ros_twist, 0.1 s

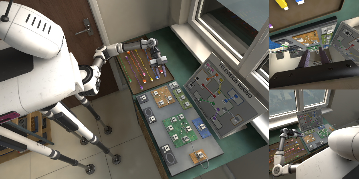R 697 1 129, -6 -77 -63, 100 -7 0, 32. Base. Camera 377 -591 1006, 11 54 -83, 93 -36 -11

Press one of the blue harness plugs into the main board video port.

twist: {linear: {x: 0.010, y: 0.203, z: -0.083}, angular: {x: 0.07, y: -0.01, z: 0.01}}
gripper: {position: 0.032}
cmd_vel: {linear: {x: 0.000, y: 0.000}, angular: {z: 0.00}}
